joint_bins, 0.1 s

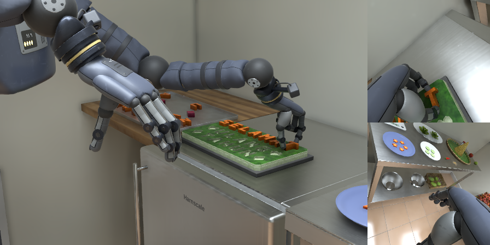R joints -6 104 2 122 75 -49 43, 473 -387 252, 0 0 -100, 100 0 0, 96, tips 15 -12 123, 21 106 124, 4 106 125, -13 107 122, -28 104 102. L joints 47 13 -33 62 -1 -84 67, 692 250 47, 0 0 -100, -69 -72 0, 19, tips 15 -23 124, 15 -70 125, 6 -45 63, -10 -43 56, -22 -41 51. Torso joints 772. Base. Camera 696 -1068 510, -20 93 -30, 98 21 -2

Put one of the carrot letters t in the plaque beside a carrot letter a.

128 128 128 128 128 128 128 255 128 128 128 128 128 128 128 128 128 128 128 128 128 128 128 128 129 128 130 128 127 127 9 128 128 128 128 128 128 128 128 128 128 128 128 128 128 128 128 128 128 128
